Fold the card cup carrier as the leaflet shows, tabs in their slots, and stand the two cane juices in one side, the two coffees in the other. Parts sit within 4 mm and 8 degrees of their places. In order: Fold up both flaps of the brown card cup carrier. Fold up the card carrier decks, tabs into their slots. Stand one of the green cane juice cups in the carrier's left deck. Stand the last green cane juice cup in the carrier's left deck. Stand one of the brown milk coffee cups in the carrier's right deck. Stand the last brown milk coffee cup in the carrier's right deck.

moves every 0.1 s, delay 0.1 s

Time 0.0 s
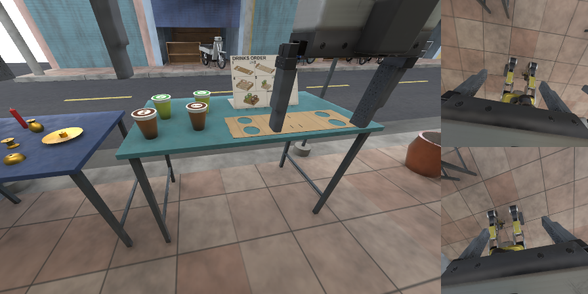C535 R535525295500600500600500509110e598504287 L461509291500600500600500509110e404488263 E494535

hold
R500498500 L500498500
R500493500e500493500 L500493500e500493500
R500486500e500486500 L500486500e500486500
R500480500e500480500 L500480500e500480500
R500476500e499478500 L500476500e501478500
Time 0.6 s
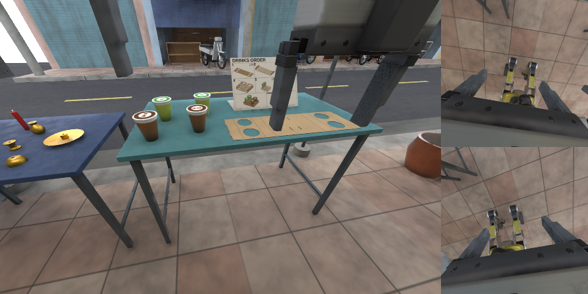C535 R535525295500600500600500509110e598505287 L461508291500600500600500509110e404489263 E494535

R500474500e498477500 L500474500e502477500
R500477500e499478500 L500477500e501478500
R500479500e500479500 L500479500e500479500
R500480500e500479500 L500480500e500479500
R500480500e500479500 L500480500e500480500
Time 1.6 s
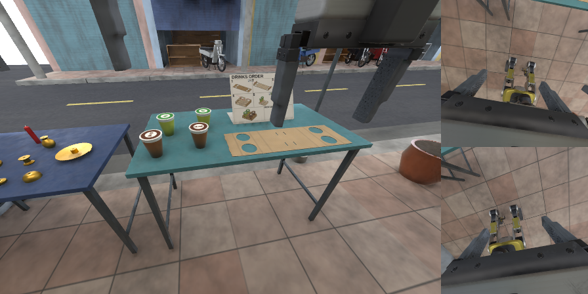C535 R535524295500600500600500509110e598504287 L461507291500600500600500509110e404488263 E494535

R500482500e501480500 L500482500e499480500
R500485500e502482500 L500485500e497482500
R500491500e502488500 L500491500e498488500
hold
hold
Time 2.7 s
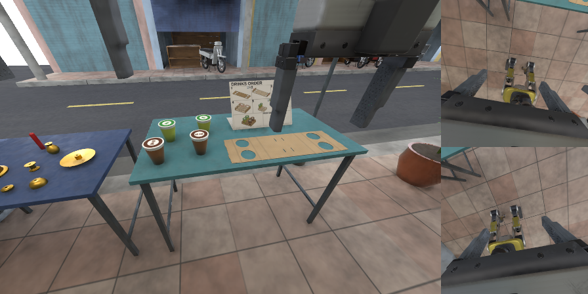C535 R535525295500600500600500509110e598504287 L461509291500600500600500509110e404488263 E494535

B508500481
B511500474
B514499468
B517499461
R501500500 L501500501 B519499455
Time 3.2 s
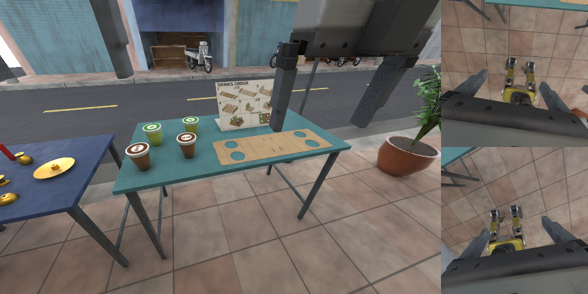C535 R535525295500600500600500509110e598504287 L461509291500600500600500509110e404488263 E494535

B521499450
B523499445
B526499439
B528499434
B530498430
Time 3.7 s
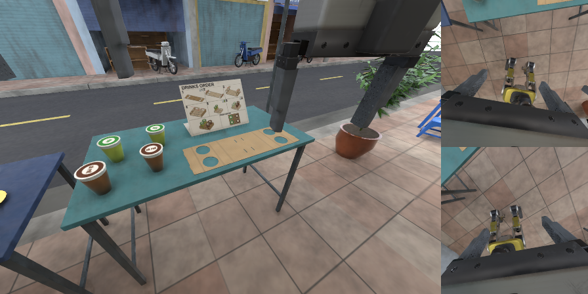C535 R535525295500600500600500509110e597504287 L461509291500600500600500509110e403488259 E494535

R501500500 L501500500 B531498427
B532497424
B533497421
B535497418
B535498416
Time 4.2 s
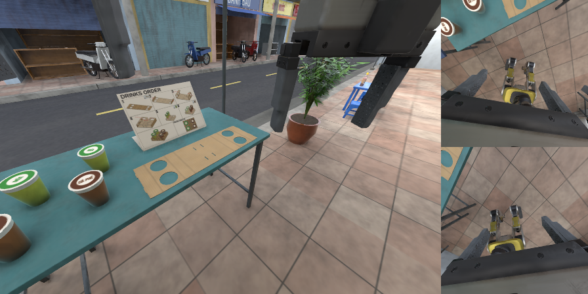C535 R535525295500600500600500509110e599504286 L462509291500600500600500509110e404488263 E494535

B536498415
B536497415
B536497414
B536497415
B536497416
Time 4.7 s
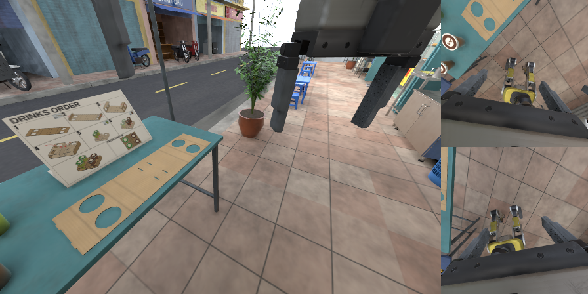C535 R535525295500600500600500509110e597504287 L462509291500600500600500509110e403487258 E494535

B535497418
B534498419
B533498422
B532498425
B530498429
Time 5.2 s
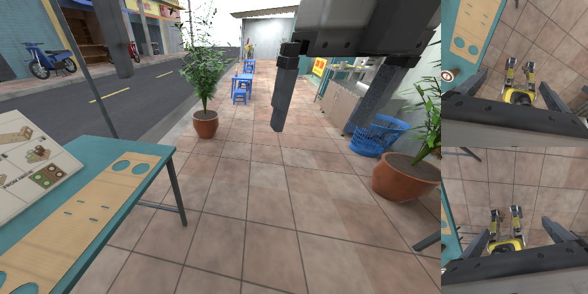C535 R535525295500600500600500509110e597504287 L462509291500600500600500509110e403487259 E494535

B528498433
B526498437
B525499442
B523499447
B520499453
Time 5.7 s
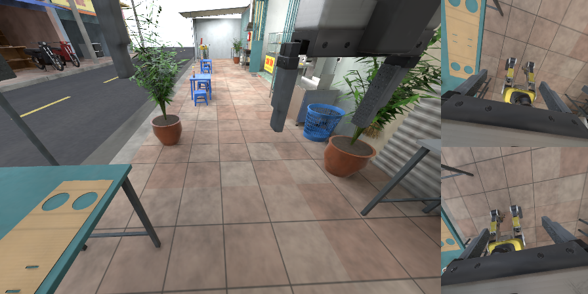C535 R535525295500600500600500509110e597504287 L462509291500600500600500509110e403487260 E494535

B517499459
R500500500 B514500465
R499500500 B512500471
L499500500 B510500478
B507500485
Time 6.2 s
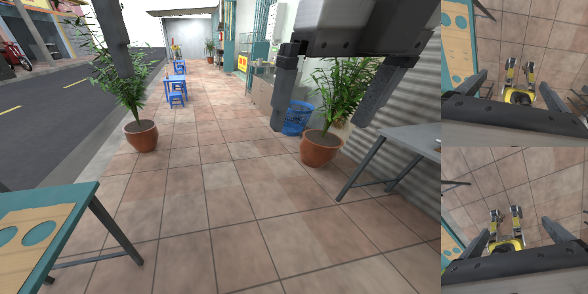C535 R535525295500600500600500509110e598504287 L462509291500600500600500509110e404487262 E494535

L499500499 B503500492
B501500498
B501500505
B503500512
R499500501 B506500519
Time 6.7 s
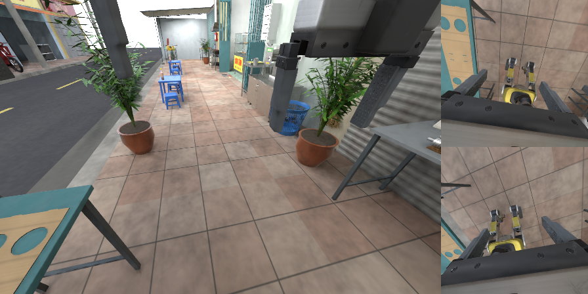C535 R535525295500600500600500509110e598504287 L461509291500600500600500509110e404488263 E494535

B508500525
B509500531
B510500537
B512501543
L499500500 B514501548
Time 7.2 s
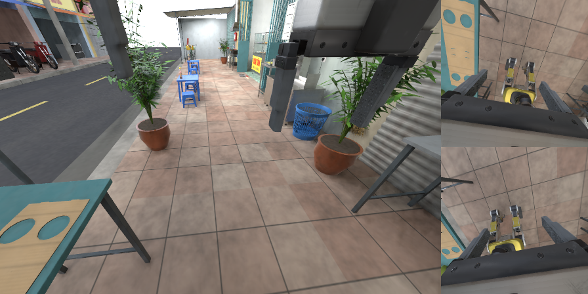C535 R535525295500600500600500509110e598504287 L461509291500600500600500509110e404488263 E494535

R499500501 B516501554
B517501559
B518501564
B519501568
B520501571
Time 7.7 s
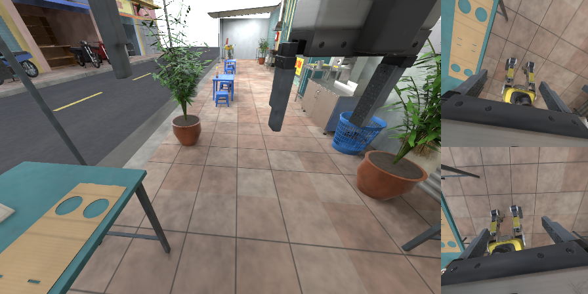C535 R535525295500600500600500509110e598504287 L461509291500600500600500509110e403488263 E494535

B521501575
B522501578
R499500500 B523502581
B524502583
L499500500 B524502584
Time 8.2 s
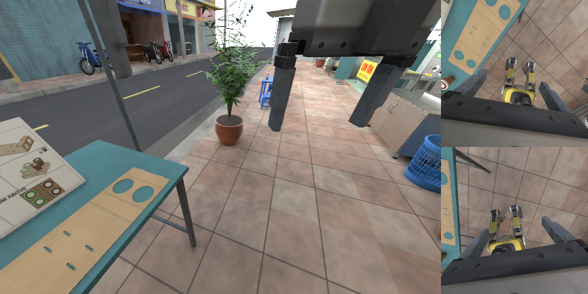C535 R535525295500600500600500509110e600504282 L461509291500600500600500509110e405488265 E494535

B524502585
B524502586
B524502586
B524502585
B524502584
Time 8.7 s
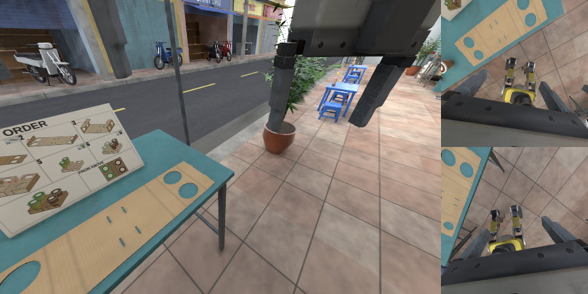C535 R535525295500600500600500509110e598504287 L461509291500600500600500509110e403488263 E494535

B524502583
B523501581
B522501579
B521501576
B521502572
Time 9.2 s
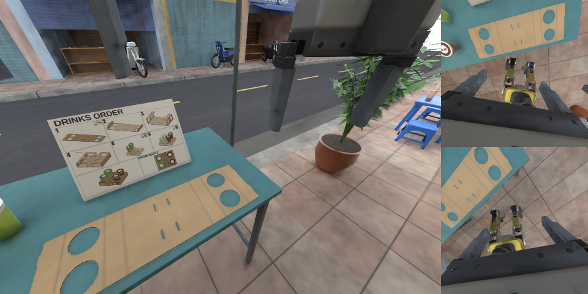C535 R535525295500600500600500509110e600504283 L461509291500600500600500509110e405488265 E494535

B520501568
B518501564
B517501560
B516501555
R500500500 B514501549
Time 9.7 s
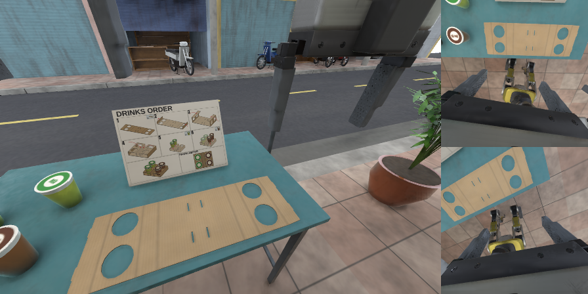C535 R535525295500600500600500509110e599504284 L461509291500600500600500509110e405488264 E494535

B512500543
B510500538
R501500499 L501500500 B509500532
B508500526
B506500519
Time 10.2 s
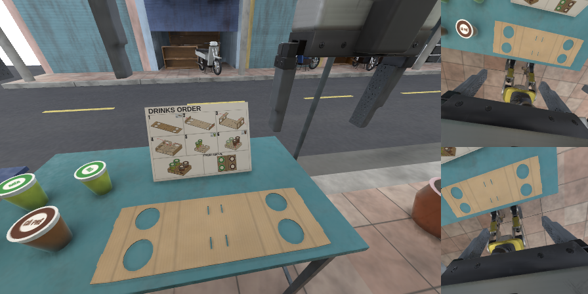C535 R535525295500600500600500509110e599504285 L461509291500600500600500509110e404488264 E494535

B503500513
hold
hold
R501500500 L501500500
hold
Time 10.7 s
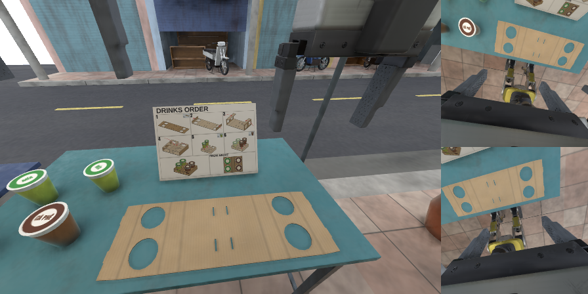C535 R535525295500600500600500509110e598504287 L461509291500600500600500509110e404488263 E494535

hold
hold
E506512
E517535
E528559
E532566
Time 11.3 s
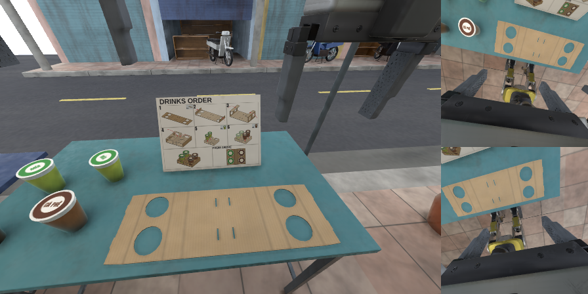C542 R539523294500600500600500503110e602501282 L465506294500600500600500504110e406485270 E498542

E524551
hold
hold
hold
hold
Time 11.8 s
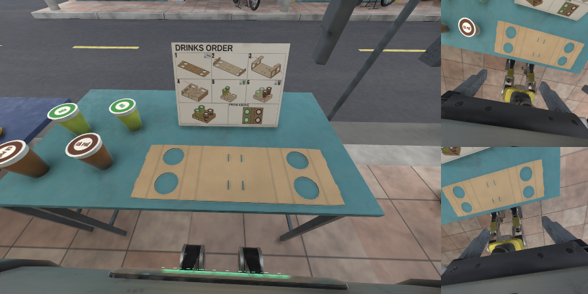C552 R544519293500600500600500495110e606497276 L471502299500600500600500495110e410481279 E502552

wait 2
R504506500500500500478e505500494 L497507500500500500478e495500496
R509513501e512501488 L494516501e489501492
R516522501e519504481 L489528501e482509494
R522530502e523508476 L484539501e477519497
R526536502e524515475 L481546502e474525498
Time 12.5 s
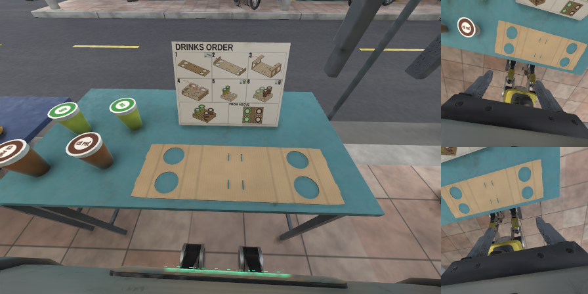C552 R549526293500600500600500495088e613499268 L467511299500600500600500495088e403485277 E502552

R528537502e524522478 L481548502e475526497
R529538502e522526479 L481548502e477526496
R529539503e520527479 L481548502e478526494
R528539503e518526477 L481548502
R528539502 L481548502
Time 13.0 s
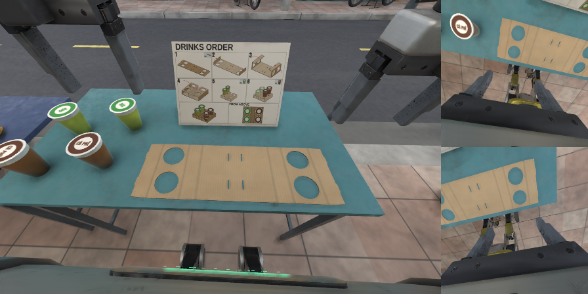C552 R563544294500600500600500495088e622510259 L458535301500600500600500495088e392497275 E502552

R528539502 L481548501
R529539502 L481548501
R528539502 L481548502
R526540502 L481548502
R522541502 L483548502
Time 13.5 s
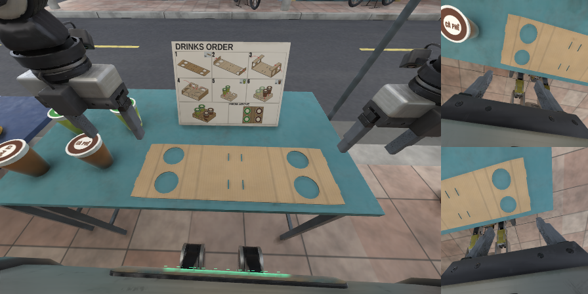C552 R578566295500600500600500495088e629522245 L448561302500600500600500495088e383511270 E502552

R518541502 L486548501
R513540502 L491546501
R508539501 L494543501
R504538500 L497542501
R501535500 L499540500e501508505
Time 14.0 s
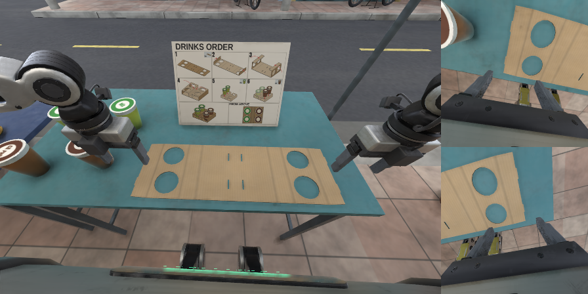C552 R587590296500600500600500495088e631528239 L441588302500600500600500495088e379524267 E502552

R500527500 L500531500
R500518500 L500520500
R500510500 L500510500
R500504500 L500503500
hold
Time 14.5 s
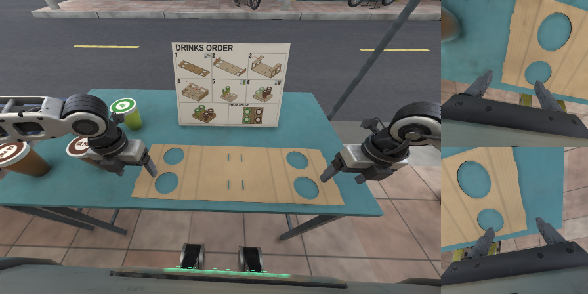C552 R587601296500600500600500495088e630530241 L441601302500600500600500495088e380526269 E502552

hold
R500506500 L500506500
R499513501 L500514501
R499521501 L499521501
R499525501 L499525501
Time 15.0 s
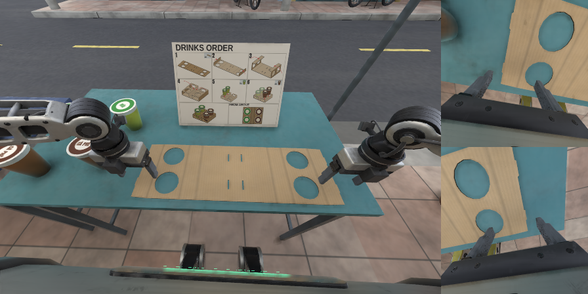C552 R587605296500600500600500495088e630531242 L441605303500600500600500495088e381528271 E502552

R499523501 L500523501
R500519501 L500519500
R500514500 L500513500
R500509499 L500509500
R500506500 L500507500
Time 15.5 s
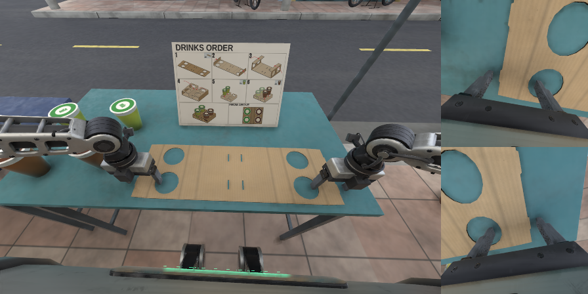C552 R587616296500600500600500495088e629533245 L441615303500600500600500495088e382531273 E502552

R500505500 L500506500
hold
R500506500 L500506500
hold
hold
R500504500500500500472 L500504500500500500472
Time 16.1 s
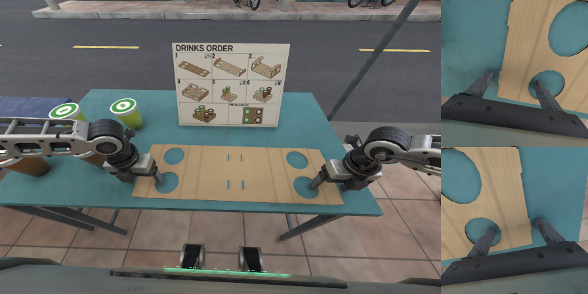C552 R587616297500600500600500495088e629533246 L441616303500600500600500495088e382532274 E502552

R500502500 L500502500
R500501500 L500501499
hold
hold
R500500500500500499494 L500500500500500501494
R499495500500500495500 L501495500500500505500e506495510
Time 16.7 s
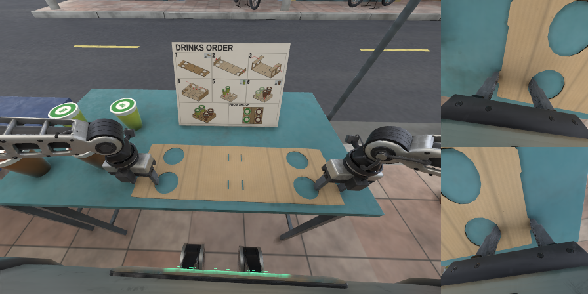C552 R587616296500600500600500495064e629533245 L441616303500600500600500495064e382532273 E502552

R499488500500500489500 L501488500500500511500e511491519
R498482501499499485500e495496521 L502482500500500515500
R497479501499499483500e492493527 L503479500500500517500
R495478501499500482500 L505478500501500518500
R494478500499500482500 L506478500501500518500
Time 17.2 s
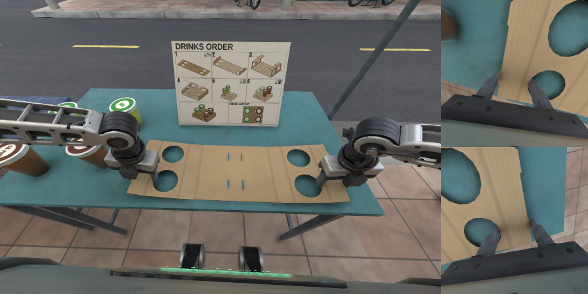C552 R586609296521598499598479495063e627531253 L441609303479598501598521496063e389527283 E502552

R492479500499500482500 L508479500501500518500
R491479501499500482500 L509479500501500518500
R490480501499500482500 L510480500501500518500
R489480501499499483500e472491537 L511480500501500517500e543489523
R487481500499499482500e466486538 L513481500501500518500e550483522
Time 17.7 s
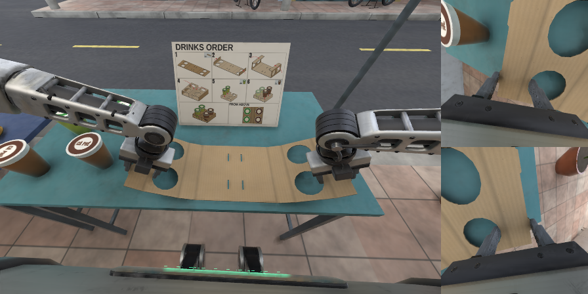C552 R583598296553584497584446496063e617530273 L445598302446584502584554497063e408523298 E502552

R487483501500499483500e463485537 L513483500501501517500e551481517
R491490501500499486500e468487528 L510489500501501514500e543484511
R496497500500500490500e476489519 L504497500501501510500e531489506
R505510500e487491508 L495510500500500504500e512499503
R511521500500500501500e496490502 L489521500500500499500
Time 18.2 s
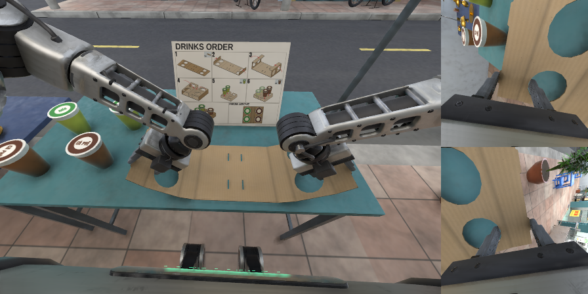C552 R578591296576565497565424497063e600522289 L449591302424565504565576497063e431515306 E502552

R511523500e500497500 L489524500
R508519500500500501525 L492519500500500499525
R504511499 L496511501
hold
R500500500
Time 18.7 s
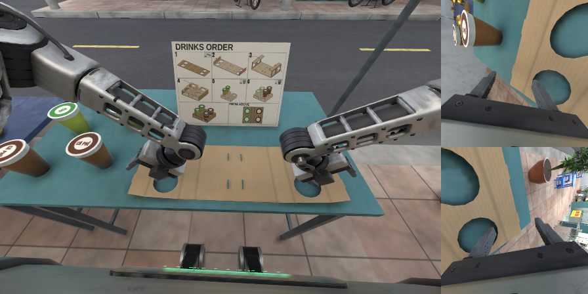C552 R583601296574567497567426497088e601522289 L445600303426567504567574497088e429519306 E502552

hold
hold
R499499500500500501500 L501499499500500499500
R496496500500500504500 L504497499500500496500
R495494500500500508460 L505494500499500492460
R503494500500500512460 L497494500499500489460
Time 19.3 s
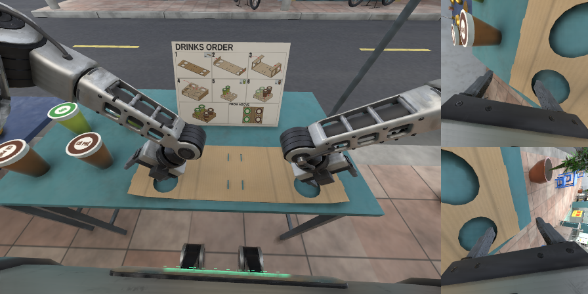C552 R582600296572569497569427497088e601522288 L446600302428569504569573497088e428519306 E502552

R513496500501500514460 L487495501499500486460
R521499499501500515460 L478498501500500485460
R526501499501500515460e541504449 L474502501500500485460e443499468
R528503499500500515486e539514442 L472504500499500485489e440512460
R528504499500500515500e532519441 L473504501499500485500e441518453
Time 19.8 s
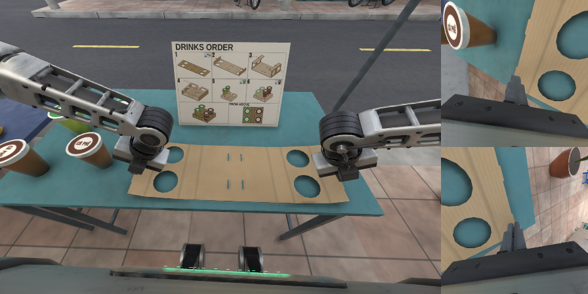C552 R589598296553585498585447496001e619519270 L438598303447585503585553496000e406515296 E502552

R525511498501500513500 L476511501500500487500e456518458
R519517499501500510500 L482517501500500489500e471517467
R510518500500500507500 L489518500500500493500e483516479
R504514500500500505500 L495514500500500496500e491511489
R501508500e501506496 L499508500500500498500e496506496
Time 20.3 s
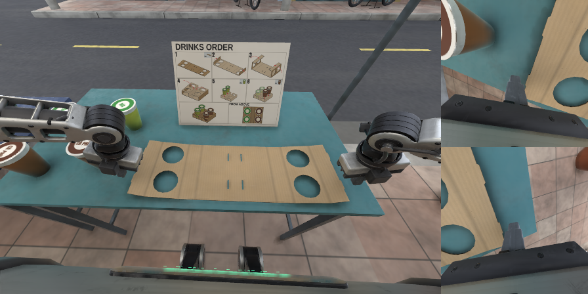C552 R601605295532595498595468496000e629526247 L427605303467595502594533496000e384525276 E502552

R500504500e501506498
L500501500
hold
hold
hold
R500503500 L501503500
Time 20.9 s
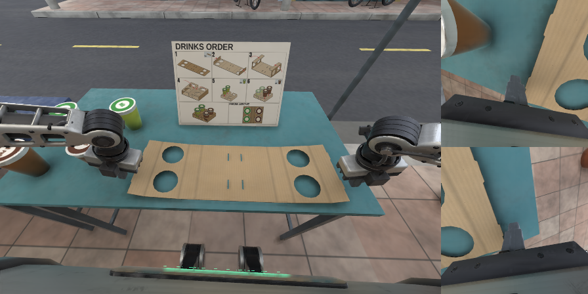C552 R601607295531595499595469496000e629528247 L427607303469595502595531496000e384526275 E502552

R499507500 L501507500
R498512501 L500513500
R497515501 L501516500
R496513500 L503513500
R495507500 L505507499
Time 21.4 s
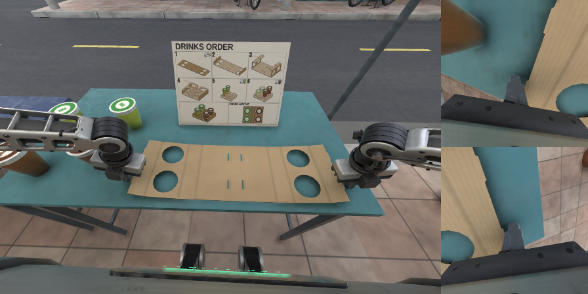C552 R600612296531595499595469496000e628529250 L428613303469595502595531496000e385528278 E502552

R493501500500500499500 L506501499
R492498501500500498500 L507498500500500502500
R492496500500500496500 L508496500500500504500
R490495500500500496500 L511495500500500504500
R488493501500499495500 L513493500500500504500
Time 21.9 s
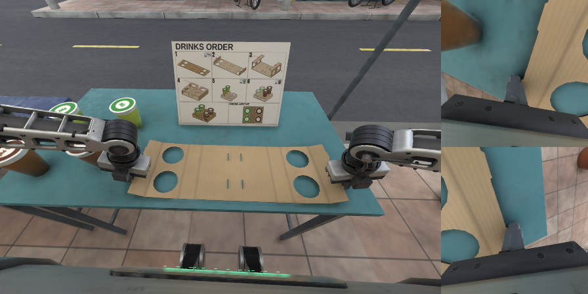C552 R597612296536593498593464495000e627529254 L430612303464593502593536496000e388528281 E502552

R488492501500499495500 L513491500500500505500
R487493501500500494500 L513492500501500506500
R488494501500500494500 L513493500501500506500
R487495501500500495500 L513495499500500505500e519498517
R487497500500500496500 L513497499500500504500e520498516
